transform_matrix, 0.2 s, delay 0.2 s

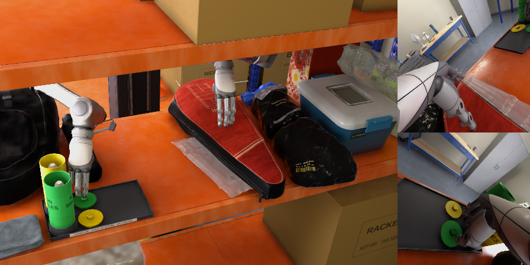R 689 -563 69, 0 -10 -99, 86 -50 5, 38, tips 14 23 134, 25 78 136, 7 78 135, -11 43 71. L 679 -64 186, 0 0 -100, -92 40 0, 104, tips 9 10 133, 25 -112 135, 6 -113 135, -11 -113 131. Base. Camera 1847 -939 1064, -69 47 -55, 53 84 5
right matrix: 0.504 0.864 -0.001 0.689 0.859 -0.501 -0.101 -0.563 -0.088 0.050 -0.995 0.069; gripper: 0.038; thumb: 0.014 0.023 0.134; index: 0.025 0.078 0.136; middle: 0.007 0.078 0.135; ring: -0.011 0.043 0.071
left matrix: -0.401 -0.916 -0.003 0.679 -0.916 0.401 -0.001 -0.064 0.002 0.003 -1.000 0.186; gripper: 0.104; thumb: 0.009 0.010 0.133; index: 0.025 -0.112 0.135; middle: 0.006 -0.113 0.135; ring: -0.011 -0.113 0.131
base: 0.000 0.000 0.000

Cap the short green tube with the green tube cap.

right matrix: 0.504 0.864 0.001 0.688 0.859 -0.501 -0.102 -0.565 -0.087 0.052 -0.995 0.063; gripper: 0.035; thumb: 0.014 0.025 0.134; index: 0.025 0.075 0.136; middle: 0.007 0.076 0.135
left matrix: -0.401 -0.916 -0.003 0.680 -0.916 0.401 -0.001 -0.064 0.002 0.003 -1.000 0.186
